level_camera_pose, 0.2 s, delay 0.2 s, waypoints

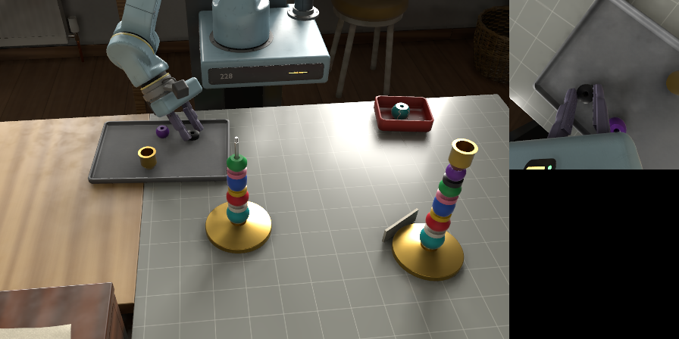R -132 634 808, 50 79 -37, -60 1 -80, 25. Camera 656, 0 67 74, 100 0 0
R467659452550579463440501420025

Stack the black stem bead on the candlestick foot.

R469646447549579462439500421001
